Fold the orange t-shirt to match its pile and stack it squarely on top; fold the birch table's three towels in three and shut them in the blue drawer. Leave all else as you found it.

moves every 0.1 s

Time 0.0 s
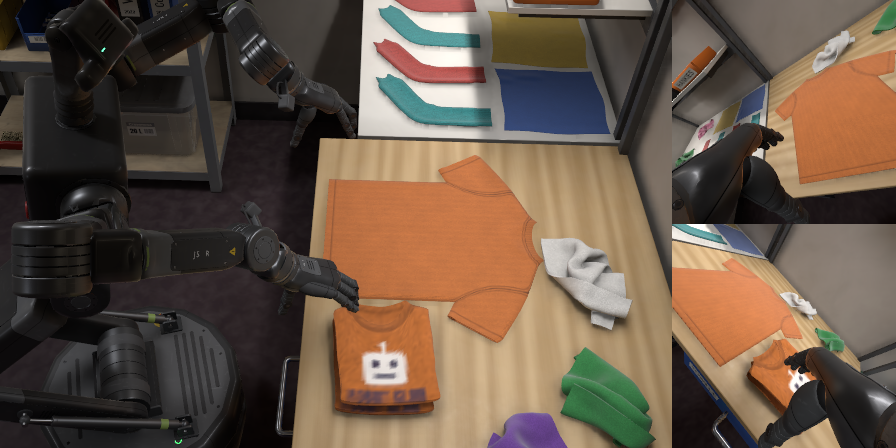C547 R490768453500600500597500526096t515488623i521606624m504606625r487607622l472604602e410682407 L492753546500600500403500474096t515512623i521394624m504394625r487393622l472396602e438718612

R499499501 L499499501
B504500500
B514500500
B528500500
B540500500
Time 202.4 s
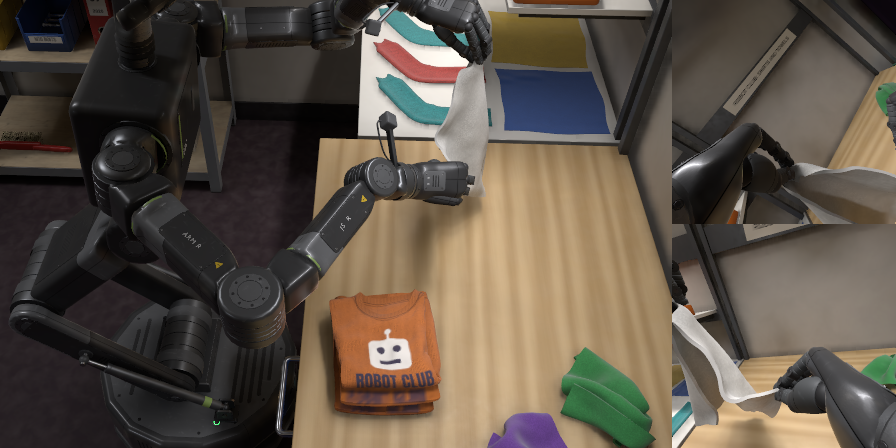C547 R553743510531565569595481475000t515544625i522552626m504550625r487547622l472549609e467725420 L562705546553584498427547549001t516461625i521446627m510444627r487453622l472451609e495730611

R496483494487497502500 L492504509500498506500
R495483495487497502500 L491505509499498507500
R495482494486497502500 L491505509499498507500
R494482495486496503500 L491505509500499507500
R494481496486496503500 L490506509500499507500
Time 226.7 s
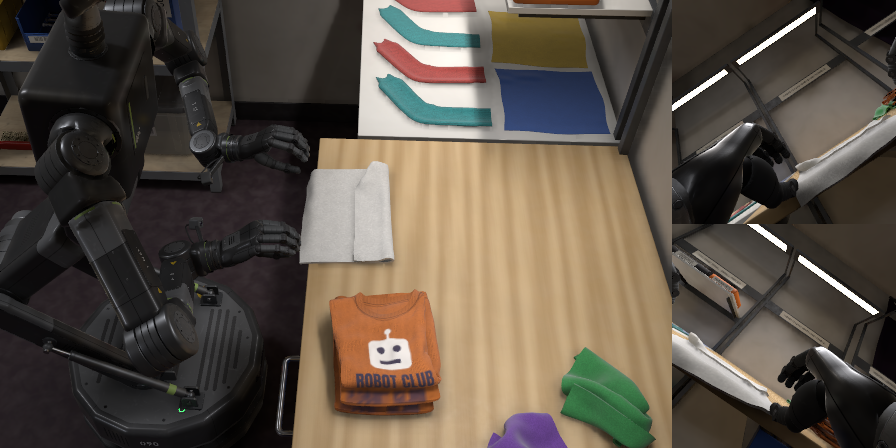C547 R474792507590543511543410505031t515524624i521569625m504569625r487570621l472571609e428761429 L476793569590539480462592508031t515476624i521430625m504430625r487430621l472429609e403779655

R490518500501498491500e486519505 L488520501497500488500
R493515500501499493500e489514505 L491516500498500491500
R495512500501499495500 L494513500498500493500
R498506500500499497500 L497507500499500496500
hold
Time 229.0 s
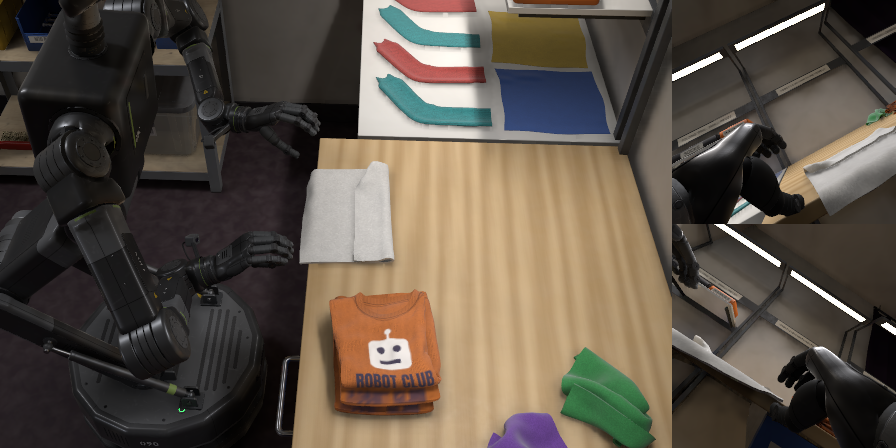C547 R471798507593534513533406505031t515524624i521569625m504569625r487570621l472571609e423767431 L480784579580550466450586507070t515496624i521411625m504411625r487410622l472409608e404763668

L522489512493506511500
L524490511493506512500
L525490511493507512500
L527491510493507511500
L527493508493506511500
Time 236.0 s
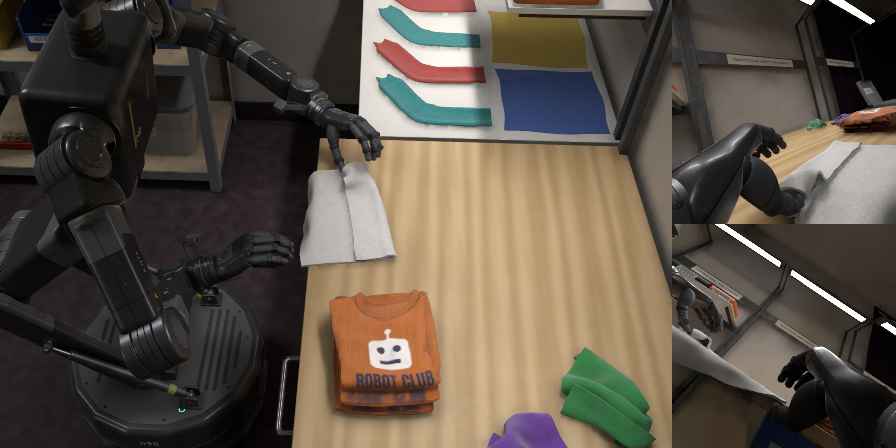C547 R472798507593534513533406505031t515524624i521569625m504569625r487570621l472571609e423767431 L509788566531561427432568528070t515496624i521411625m504411625r487410622l472409608e422767660

L494487507504498500500t500488500i500512500m500511500r500511500l500511501
L493484507506496501500t500488500i500512500m500512500r500512500l500512500
L493487504508496501500t500489500i500512500m500512500r500512500l500510499
L495489501511495501500t500490500i500512500m500512500r500512500l500510500
L497492499513495502500t500491500i500505500m500505500r500505500l500505500
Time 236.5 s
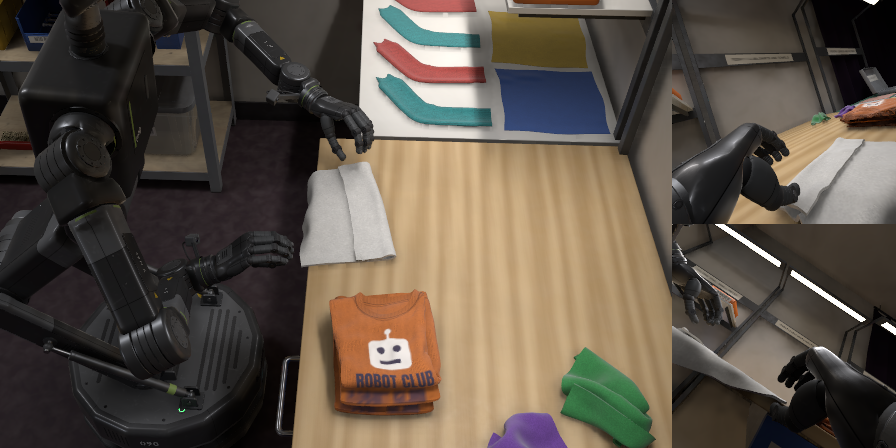C547 R472798508593534513533406505031t515524624i521569625m504569625r487570621l472571609e423767431 L506783568535569437430564532037t515480625i521428625m504428626r487428622l472425609e426753667

L498494499514494502500t500496500i500505500m500505500r500505500l500505500
L498495499514494502500t500497500m500503500l500504500
L498495498514495502500t500497499m500502499l500503500
L499496498514495502500t501483496i500509498m500505499e520476495
L499497498514495502500t500498500i500501500m500501500
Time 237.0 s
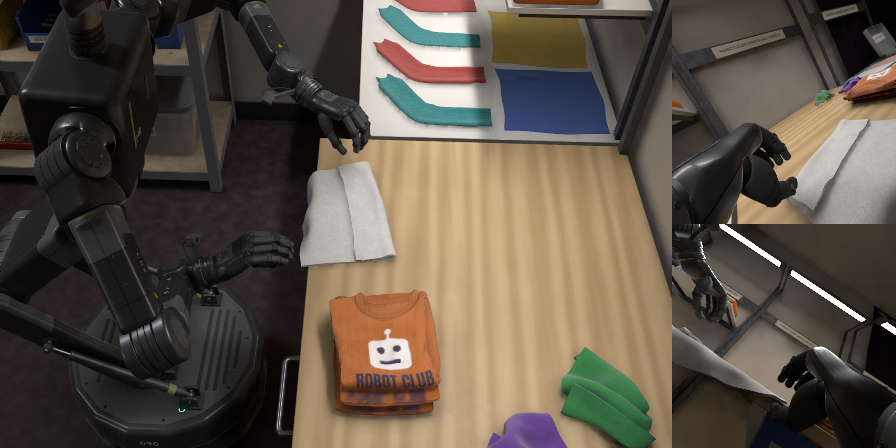C547 R472798508593534513533406505031t515524624i521569625m504569625r487570621l472571609e423767431 L506781569538583459424553538021t515471623i521435625m504434625r487433622l472431609e436738667

L499497497514494502500t501490497i500506498m500504499
L499497497513494503500t499507502i500496501m500498501
L499498497512494504500
L500499498509492506500
L501498498505490508500m500499500
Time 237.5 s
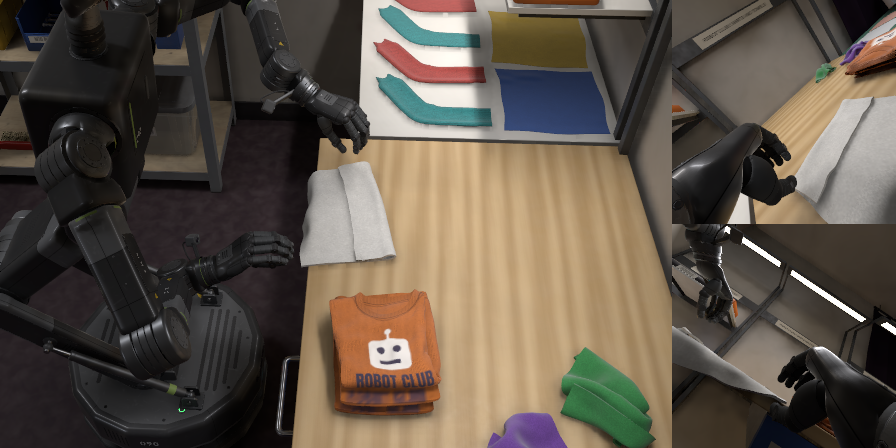C547 R472798507593534513533406505031t515524624i521569625m504569625r487570621l472571609e423767431 L506781569535592481417540539023t515472624i521434625m504434626r487433622l472431609e445732662

L501498498503489509500
L501499497503489510500
L500499497503489510500
L501499497502489510500
L501500496502489509500e516493483
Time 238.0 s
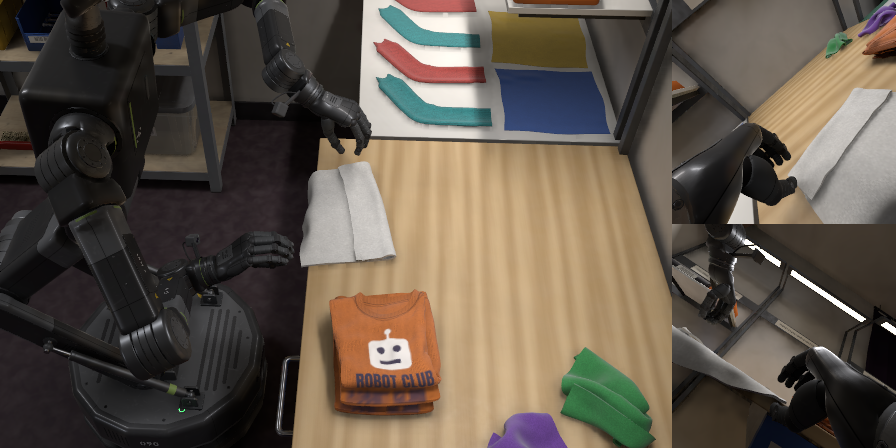C547 R472798507593534513533406505031t515524624i521569625m504569625r487570621l472571609e423767431 L506781568522597491406523523024t514473625i521434625m504433625r487433622l472431609e453730655

L501501496503489509500
L501501496503489509500
L500501496502489510500
L501501496502490509500
L501500497502491508500
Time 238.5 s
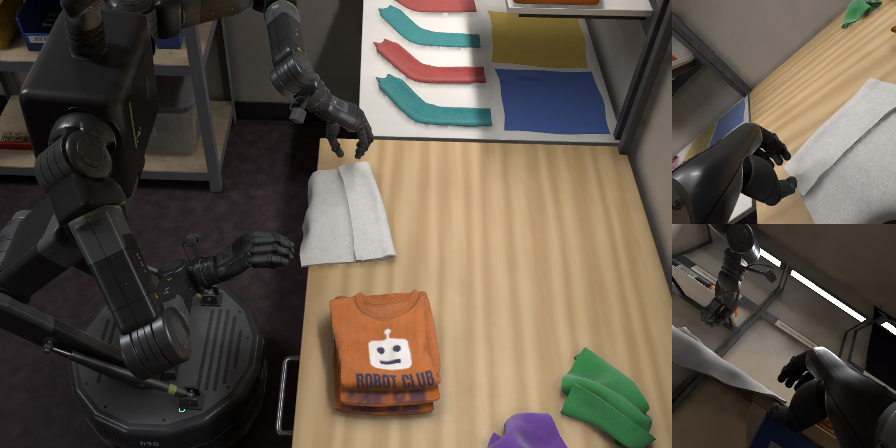C547 R472798507593534513533406505031t515524624i521569625m504569625r487570621l472571609e423767431 L506782566506600498400506505024t514473625i521434625m504433625r487433622l472431609e460728646

L500501497502493506500
L500500498501495504500
L500500499501497502500
hold
hold
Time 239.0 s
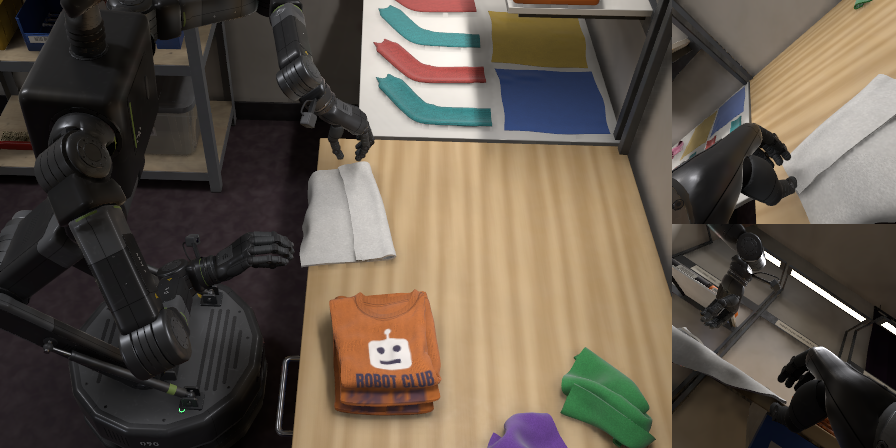C547 R472798507593534513533406505031t515524624i521569625m504569625r487570621l472571609e423767431 L506782565500600500400500498024t514473625i521434625m504433625r487433622l472431609e463727642

hold
hold
L502505500500499500500
L504512500500498500500
L506521499499497500500
L508525499499497500500e502511494
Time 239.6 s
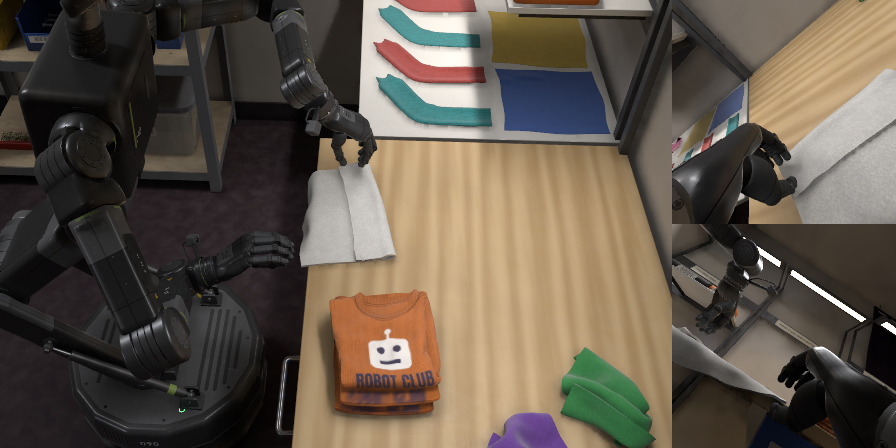C547 R472798507593534513533406505031t515524624i521569625m504569625r487570621l472571609e423767431 L508789565499600500400499494024t514473625i521434625m504433625r487433622l472431609e463730641

L508524499500497500500
L506517500500498499500
L502509500
hold
hold
L499499500
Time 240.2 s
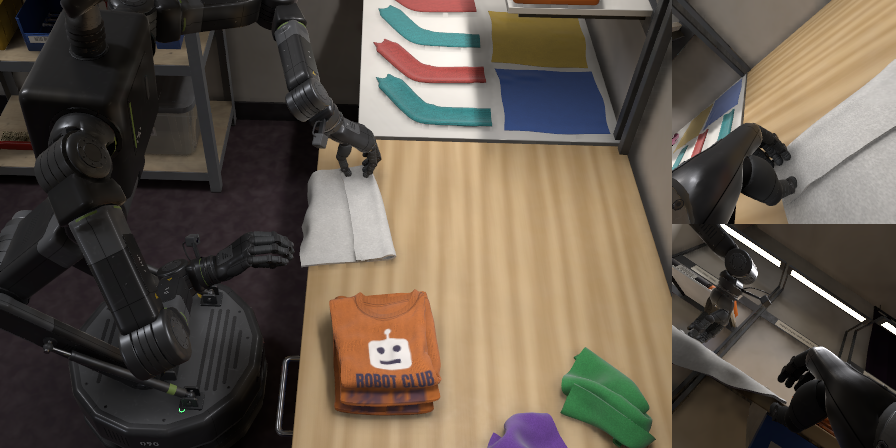C547 R472798507593534513533406505031t515524624i521569625m504569625r487570621l472571609e423767431 L510795565500600500400500492024t514473625i521434625m504433625r487433622l472431609e464734639

hold
L500500500
L500501500
L500502500
L499503500
L499503501t501500500
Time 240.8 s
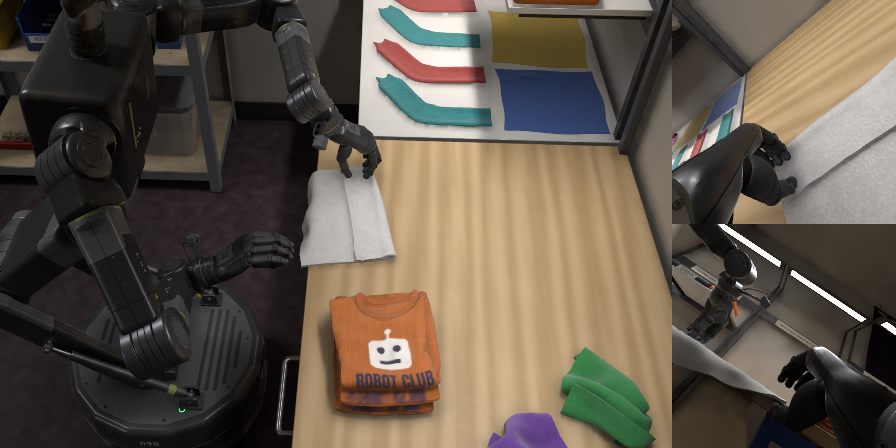C547 R472798507593534513533406505031t515524624i521569625m504569625r487570621l472571609e423767431 L510796564500600500400500492023t514473625i521434625m504434625r487433622l472431609e464734638

hold
L500500501
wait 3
L501501500
L504501500500501500500i500499500
L507500500500502500500
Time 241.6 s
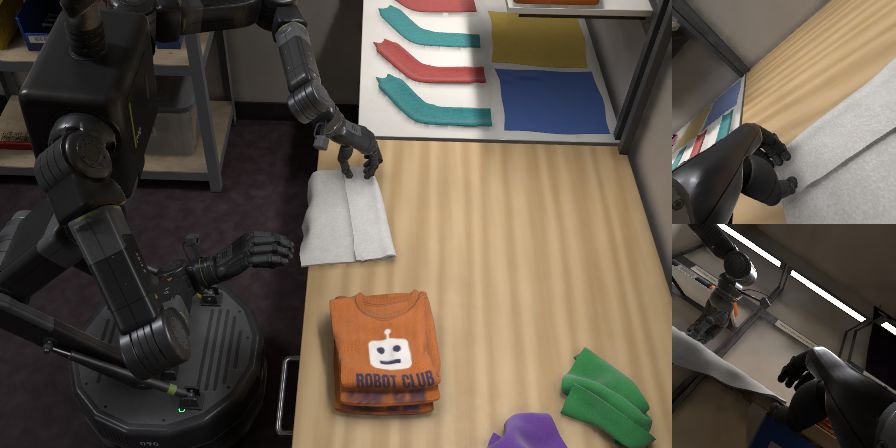C547 R472798507593534513533406505031t515524624i521569625m504569625r487570621l472571609e423767431 L511796564500600500400500493023t515473625i521434625m504434625r487433622l472431609e464734638

L510500500500503500500i501499500m500498501
L511501499500504500500
L512501499500504500500
L512500499500504500500
L512500499500504500500i500498500
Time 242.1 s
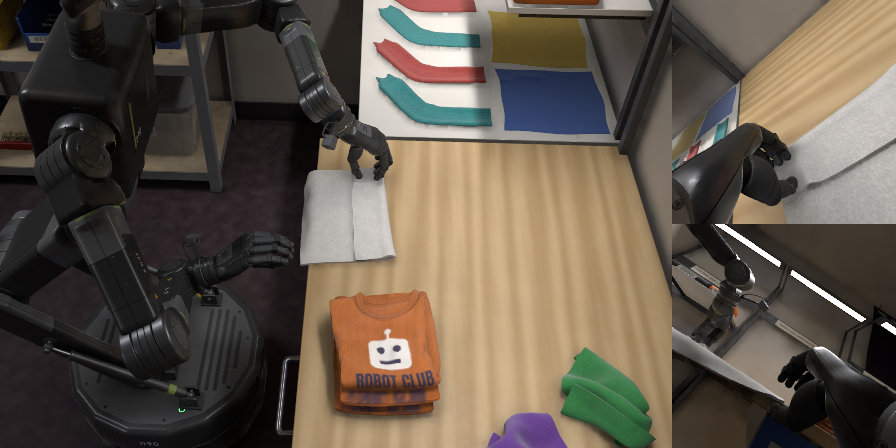C547 R472798507593534513533406505031t515524624i521569625m504569625r487570621l472571609e423767431 L517796564500600500400500500024t515473625i522434625m504434625r487433622l472431609e464734637

L512500500500504500500
L512500500500504500500t501500499
L511500500500503500500
L509500499500503500500
L506500499t500499500m500499500r500502500l500502500
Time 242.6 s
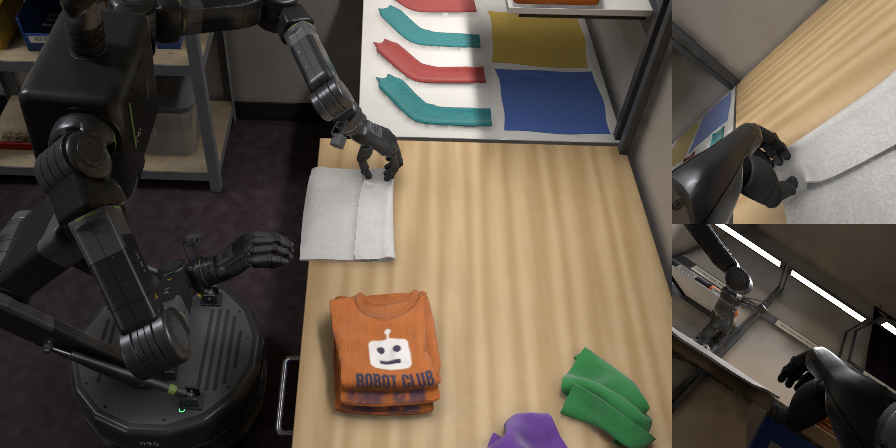C547 R472798507593534513533406505031t515524624i521569625m504569625r487570621l472571609e423767431 L522796563499600500400499505024t516473624i521433625m504434625r487433622l472431609e465734636

L503500500t500492498i499503499m500502499r500505500l500505500
Lt501483496i499507498m500504498
Lt502479493i499510497m500506498
Lt501486495r500502500
Lt500496499i500503500m500503500r500502500l500502500
